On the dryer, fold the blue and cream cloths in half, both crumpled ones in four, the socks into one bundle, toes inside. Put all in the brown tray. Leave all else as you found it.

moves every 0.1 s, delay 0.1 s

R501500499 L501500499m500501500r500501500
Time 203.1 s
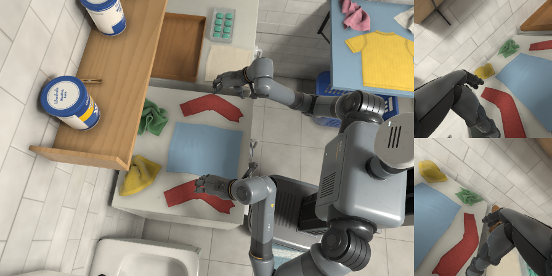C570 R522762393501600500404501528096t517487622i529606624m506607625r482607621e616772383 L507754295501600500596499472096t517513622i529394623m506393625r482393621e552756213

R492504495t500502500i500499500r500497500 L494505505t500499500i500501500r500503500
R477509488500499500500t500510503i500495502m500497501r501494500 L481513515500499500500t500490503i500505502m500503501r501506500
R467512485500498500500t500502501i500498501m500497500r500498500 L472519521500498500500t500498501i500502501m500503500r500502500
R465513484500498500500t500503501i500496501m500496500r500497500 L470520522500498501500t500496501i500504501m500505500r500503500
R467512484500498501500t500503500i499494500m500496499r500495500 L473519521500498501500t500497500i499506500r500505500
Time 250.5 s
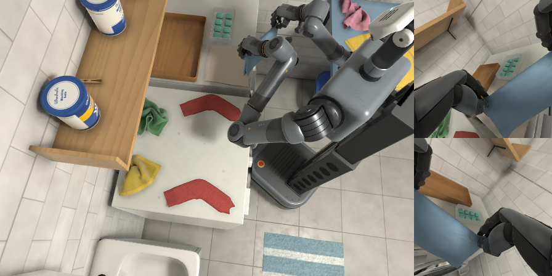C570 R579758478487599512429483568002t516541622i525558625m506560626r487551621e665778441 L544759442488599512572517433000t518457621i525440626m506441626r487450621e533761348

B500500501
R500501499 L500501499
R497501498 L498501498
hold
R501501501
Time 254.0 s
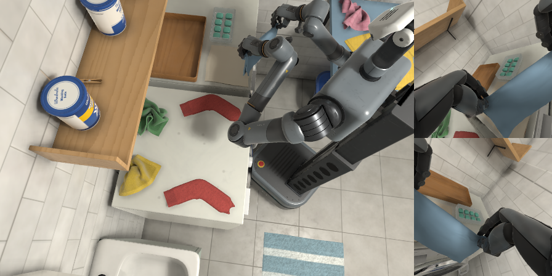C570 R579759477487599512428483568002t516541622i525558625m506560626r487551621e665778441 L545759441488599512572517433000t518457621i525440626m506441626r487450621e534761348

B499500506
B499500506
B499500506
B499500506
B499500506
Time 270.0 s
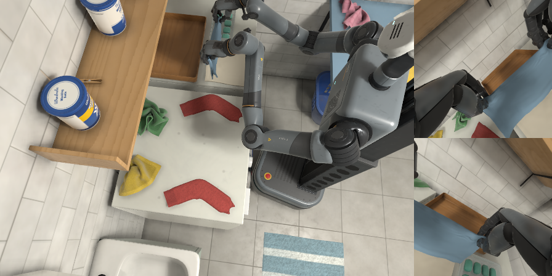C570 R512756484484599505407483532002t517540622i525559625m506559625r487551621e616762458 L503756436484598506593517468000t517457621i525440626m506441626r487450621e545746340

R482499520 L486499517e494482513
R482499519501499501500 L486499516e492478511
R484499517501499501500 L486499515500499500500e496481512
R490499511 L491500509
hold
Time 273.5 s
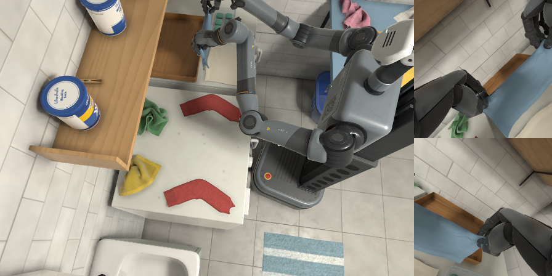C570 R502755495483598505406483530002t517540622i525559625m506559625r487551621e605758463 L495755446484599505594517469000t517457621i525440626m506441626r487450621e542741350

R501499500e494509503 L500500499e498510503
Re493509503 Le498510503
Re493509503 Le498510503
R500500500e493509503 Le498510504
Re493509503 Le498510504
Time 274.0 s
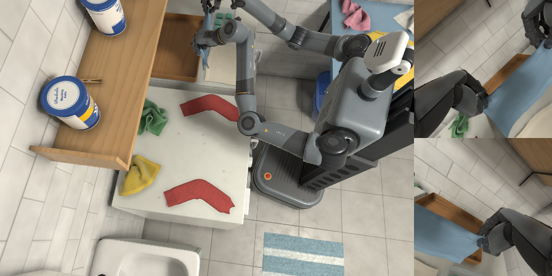C570 R502755495484598505406483530002t517540622i525559625m506559625r487551621e602764464 L495755446484599505594517469000t517457621i525440626m506441626r487450621e541747352

Re493508503 Le498509504
Re493508503 Le499509504
Re493508503 Le499509504
Re493508502 Le499509504
Re494507502 Le500508504
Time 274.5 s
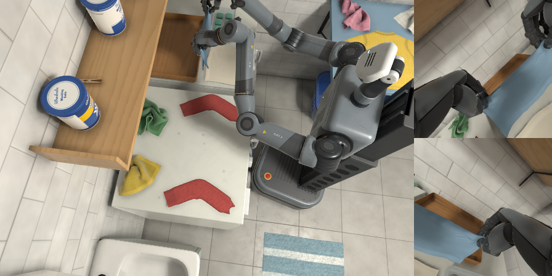C570 R502755495484598506406483530002t517540622i525559625m506559625r487551621e598769465 L495755446484599505594517469000t517457621i525440626m506441626r487450621e541752355

Re495505501 Le500507503
R501501500e496504501 Le500505503
Re497504501 L500501499e500504502
R501502500500500500500 Le500503502
Re498502501 Le500503501
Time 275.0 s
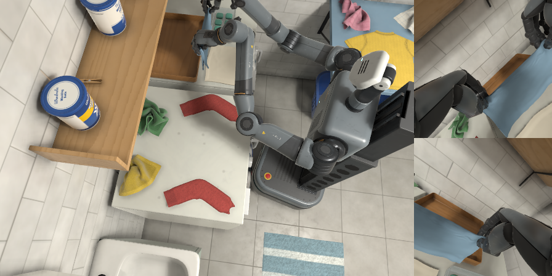C570 R502755495484598505406483530002t517540622i525559625m506559625r487551621e595772466 L495755446484599505594517469000t517457621i525440626m506441626r487450621e541755357

hold
hold
hold
hold
hold
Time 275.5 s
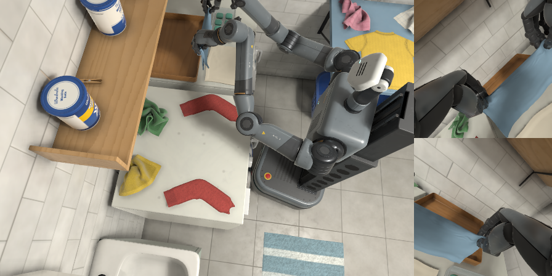C570 R502755495484598505406483530002t517540622i525559625m506559625r487551621e595772466 L495754446484599505594517469000t517457621i525440626m506441626r487450621e541756357

hold
hold
hold
hold
hold
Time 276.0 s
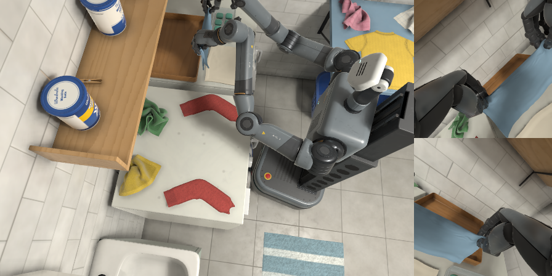C570 R502755495484598505406483530002t517540622i525559625m506559625r487551621e595772466 L495755446484599505594517469000t517457621i525440626m506441626r487450621e541756357

hold
hold
hold
hold
R489502501 L488502501e499494497
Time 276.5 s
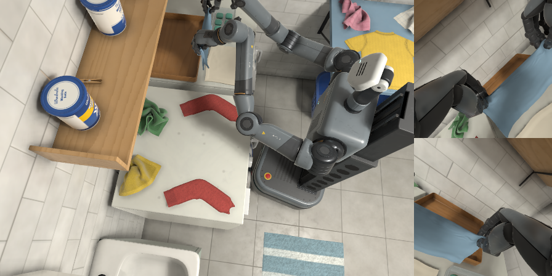C570 R502755495484598505406483530002t517540622i525559625m506559625r487551621e595772466 L495755446484599505594517469000t517457621i525440626m506441626r487450621e541756357

R478503503 L477503502e497485497
R474504503 L473504502
R475504503 L474504501501499500500
R478505503 L477505502
R481505503 L479506502
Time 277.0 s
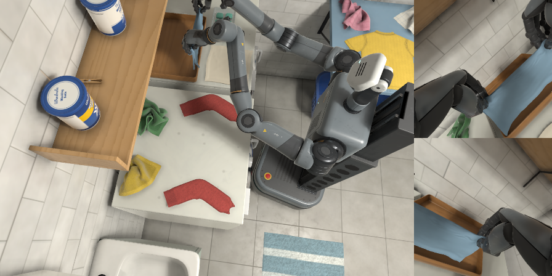C570 R490756497484599505406483530002t518540622i525559625m506559625r487551621e590766464 L484756448484599505594517470000t517457621i525440626m506441626r487450621e541751358

R483507503 L482507501500500501500
R485508503 L484508501
R488508502 L487508501
R492508501 L491509500
R495510501500500501500 L494511500500500501500
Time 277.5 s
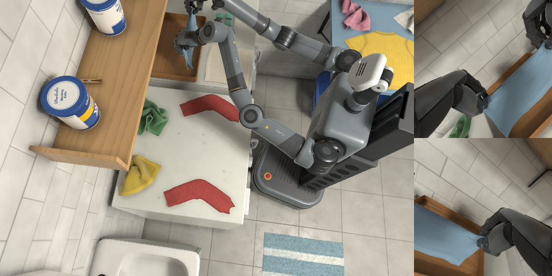C570 R482759498484599505406483530002t518540622i525559625m506559625r487551621e586759461 L476759449484599505594517470000t517457621i525440626m506441626r487450621e543748361

R496513501500500502500 L496514499500500502500
R498517501501500502500 L497517499
R499520501501500502500 L497520499501500502500
R499521501 L498522499
R499521501501500502500 L499522499500500502500
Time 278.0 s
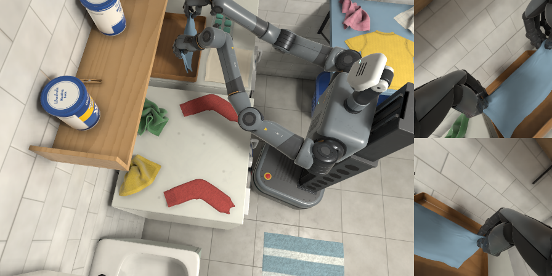C570 R480767498481598506407480530002t518540622i525559625m506559625r487551621e587764460 L474766449481598506593520470000t517457621i525440626m506441626r487450621e542753360

R499521501 L498522499500500502500
R499521501501500502500 L497521499501500502500
R498519501501501503500 L496519499501500503500
R497518501501501505500 L496518499501500505500
R495516501502501505500 L495517499502501505500
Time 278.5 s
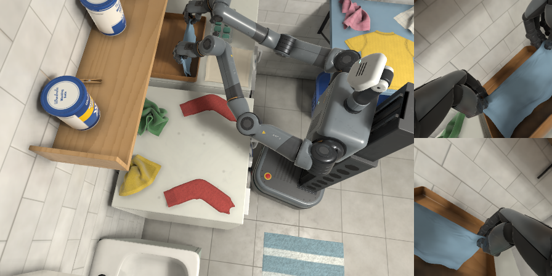C570 R479777498477597507408476530002t517540622i525559625m506559626r487551621e589771460 L472776450477597508592524470000t517457621i525440626m506441626r487450621e541760357

R495516501502501505500 L494517499502501505500
R494516501502501505500 L492516499501500505500e499507494
R493516501502501506500 L492516500501500506500e499506495
R493517502502501506500 L491517500502501506500
R492518502502501506500 L491519499502501506500
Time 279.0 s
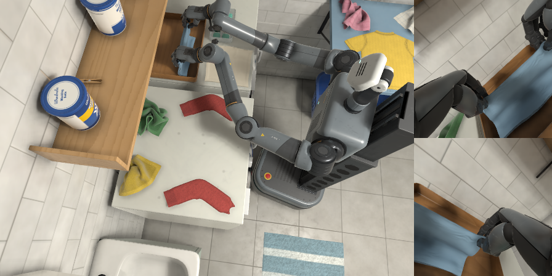C570 R475784499467594511411466530002t517541622i525559625m506559626r487551621e591778459 L468784450467594511589535470000t517456621i525440626m506441626r487450621e541765354

R490518502503501506500 L489519499502501506500t504477489
R489518502503501506500 L488519500502501506500
R490517502502501506500 L489518500502501506500
R490515502502501506500 L490516500502501506500m500513494
R491513502502500505500 L490513500501500504500
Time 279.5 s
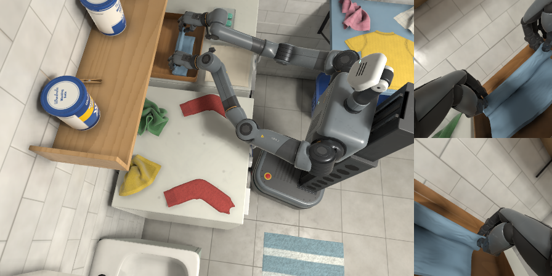C570 R469793500458589515416455530001t517541622i525559625m506559626r487551621e591781456 L462792451458589516584545470000t517456621i525440626m506441626r487450621e542769353

R491511502501500503500 L489512499501500503500i498522491
R491510502501500502500i498480491 L490511500501500503500
R491509502501500502500 L490511500501500502500
R492509502501500502500 L490509499501500502500
R492507501501501503500 L491508499501500502500
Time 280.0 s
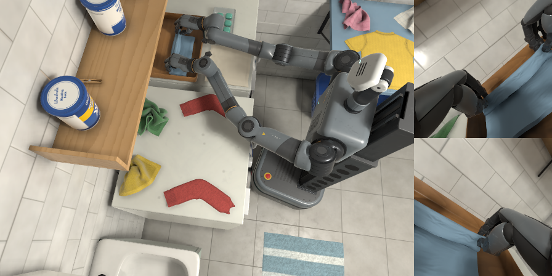C570 R463797500453587516418450529001t517541622i525559625m506559626r487551621e588779453 L457797452453587517582550470000t517456621i525440626m506440626r487450621e544770356

R492507501501501503500 L492507500501500503500
R493505502501500502500 L492506499
L495504499
R500502501
L499502498500499501500
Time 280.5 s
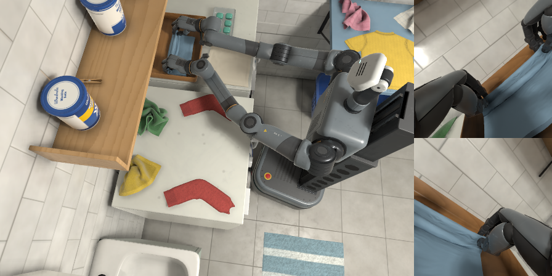C570 R460799501450585518420447529001t517541622i525559625m506559626r487551621e585775451 L453799452451585518580552471000t517456621i525440626m506440626r487450621e546770360

hold
R500501501
hold
hold
R501501501
L500501498
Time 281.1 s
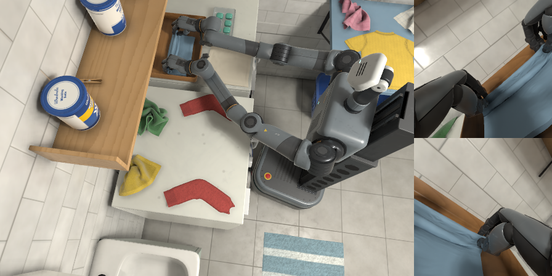C570 R460799501450585518420447529001t517541622i525559625m506559626r487551621e585775451 L453799452450585518580553471000t517456621i525440626m506440626r487450621e546770360

R501501501e501508502 Le496504496
Re502513503 L499502498e495508496
Re501515504 Le495510496
Re500514504 Le495511496
Re500514503 Le496511497
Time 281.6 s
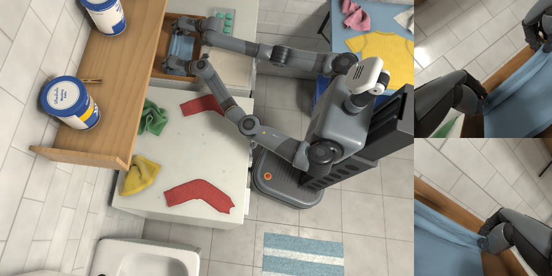C570 R460799501450585518420447529001t517541622i525559625m506559626r487551621e585779452 L453799452450585518580553471000t517456621i525440626m506440626r487450621e545773359

Re500512503 Le496510497
Re500509502 Le497508498
R500501501 L499502499
Re500503501 Le499502499
hold
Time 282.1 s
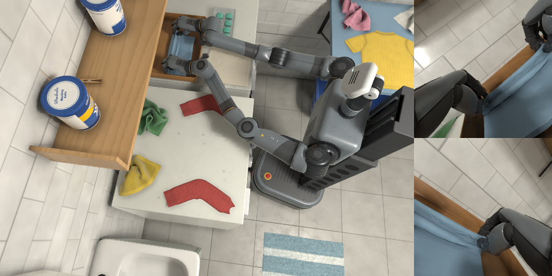C570 R460799501450585518420447529001t517541622i525559625m506559626r487551621e585785453 L453799452450585518580553471000t517456621i525440626m506440626r487450621e544777358

hold
hold
L500502498
R501501501 L500501498
R500497501500501501500 L498498498500500501500
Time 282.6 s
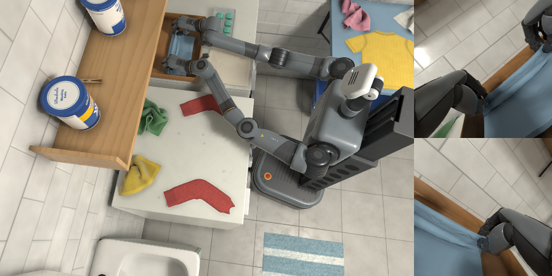C570 R460799501450585518420447529001t517541622i525559625m506559626r487551621e585785453 L453799452450585518580553471000t517456621i525440626m506440626r487450621e543778358

R499493501501501502500 L497493498500501501500
R498491501501501502500 L496492498500501502500
R498492501 L496492499501501502500
R498494501501501501500 L496494499501501502500
R497496501501502502500 L496496499
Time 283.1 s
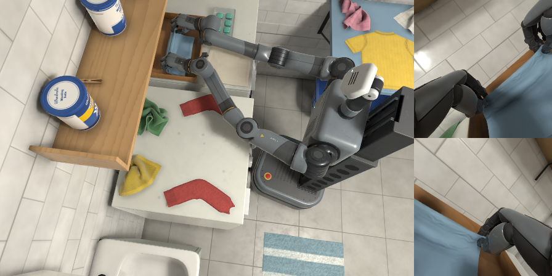C570 R459795501449584519422445529001t517541622i525559625m506559626r487551621e584784453 L452794452449583520578555470000t517456621i525440626m506440626r487450621e543776358

R497497501 L496498499500501502500
R497498501501501502500 L496499499
R497501501501501502500 L496501498501501502500
R497503501 L496503499501501502500
R497504501501501501500 L495505499
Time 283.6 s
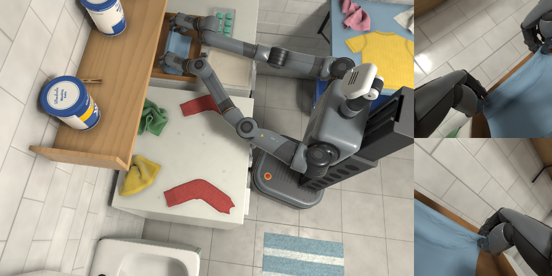C570 R457794501446582522424442530001t517541622i525559625m506559626r487551621e583782451 L450793453446582522576558470000t517456621i525440626m506440626r487450621e542776358

R497505501501501502500 L496506499500500502500
R497507501500501502500 L496507499501501502500
R496508501500501502500 L495509499501501502500
R495510501501501502500 L495510499
R496511501m500488494 L496512499500500501500
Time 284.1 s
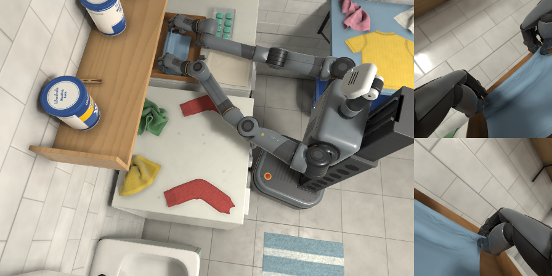C570 R454796501444580523426440531001t517541622i525559625m506559626r487551621e581779449 L448796453444580524573561469000t517455621i525440626m506440626r487450621e544777359

R498508501501500501500 L497509499
R500504501 L498504498500500501500
hold
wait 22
Rt503523489i498481492m500489494 Lt503480490i498521491m500512494
R501501501499501499500t502512496i499489496m500493497r500504500 L499502499500500499500t501491496i499513495m500508496r500496500
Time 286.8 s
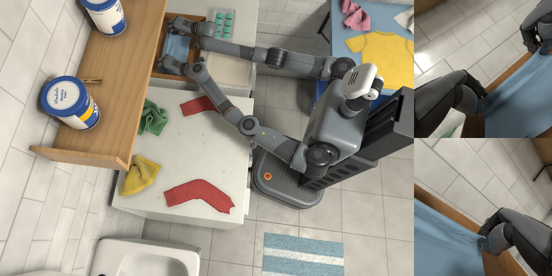C570 R453798502443579524427438530001t517541622i525559625m506559626r487551621e579776447 L447798453443579524573561469000t517455621i525439626m506440626r487450621e545777361

R501500501499501498500t500497500i500499498m500500498r499507500 L499501499t500506501i500503498m500501498r499493500
Rt500493501i500500499m500500498r499508500 L500500499499500499500t500509502i500502498r499492500
R501500500500500499500t500488501i501505499m500505498r499508500 L501500498499500498500t499515502i500497498m500496498r499490500
R501500500499500499500t499492501i500503500m500503500r500505500 L501500500t499511502i500498500m500497499r500495500
R501499500499500499500t500491500i501507500m500507500r499507500 L501499500500500499500t500510501i501493501m500493500r499493500
